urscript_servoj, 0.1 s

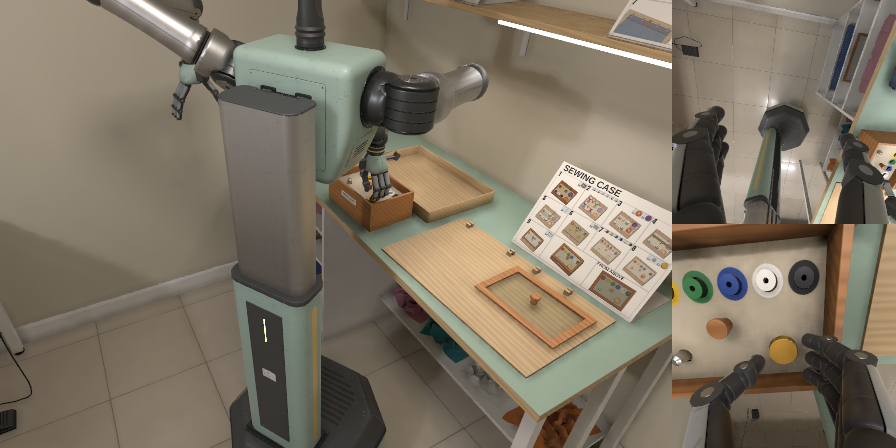R joints 86 9 -112 99 -68 -8 -63, 426 3 115, 0 0 -100, -46 -89 0, 45, tips 0 -31 145, 23 29 146, 0 32 147, -23 29 147. L joints 44 138 -52 136 -67 24 -101, 199 527 369, 1 0 -100, 90 -43 1, 126, tips 0 76 145, 23 -74 147, 0 -74 147, -23 -74 147. Torso joints 857. Base. Camera -831 -583 917, 72 41 -56, 51 -86 2
servoj([1.4953, 0.1543, -1.9548, 1.7331, -1.1854, -0.1390, -1.0929]) # right
rq_move(163) # right
set_thumb([0.000, -0.031, 0.145]) # right
set_index([0.023, 0.029, 0.146]) # right
set_middle([0.000, 0.032, 0.147]) # right
set_ring([-0.023, 0.029, 0.147]) # right
servoj([0.7617, 2.4098, -0.9024, 2.3666, -1.1671, 0.4234, -1.7703]) # left
rq_move(0) # left
set_thumb([0.000, 0.076, 0.145]) # left
set_index([0.023, -0.074, 0.147]) # left
set_middle([0.000, -0.074, 0.147]) # left
set_ring([-0.023, -0.074, 0.147]) # left
set_torso([0.857])
set_base([0.000, 0.000, 0.0000])

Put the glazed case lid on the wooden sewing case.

servoj([1.5345, 0.2102, -1.9340, 1.8080, -1.2125, -0.1216, -1.0781]) # right
rq_move(174) # right
set_thumb([0.000, -0.029, 0.145]) # right
set_index([0.023, 0.028, 0.146]) # right
set_middle([0.000, 0.030, 0.146]) # right
set_ring([-0.023, 0.028, 0.147]) # right
servoj([0.7620, 2.4102, -0.9011, 2.3682, -1.1674, 0.4234, -1.7686]) # left
set_base([0.000, 0.000, -0.0002])
